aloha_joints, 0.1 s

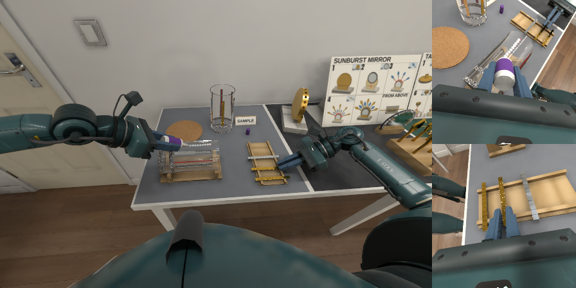R joints 6 56 -7 96 -69 82 -80, 399 -287 29, 5 82 -57, 100 -6 1, 9. L joints 100 57 -106 124 -91 30 1, 435 69 155, 31 -70 -64, -91 -41 0, 31. Torso joints 334. Base. Head -8 45. Camera 109 -11 464, 70 -10 -71, -14 -99 0
[1.753, 0.989, -1.857, 2.165, -1.580, 0.530, 0.024, 0.28, 0.111, 0.977, -0.114, 1.667, -1.209, 1.439, -1.402, 0.08, 0.334, 0.000, 0.000, 0.000, -0.141, 0.788]

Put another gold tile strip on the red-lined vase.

[1.743, 1.060, -1.845, 2.158, -1.477, 0.562, -0.117, 0.23, 0.103, 0.979, -0.110, 1.676, -1.220, 1.425, -1.399, 0.07, 0.334, 0.000, 0.000, 0.000, -0.140, 0.787]
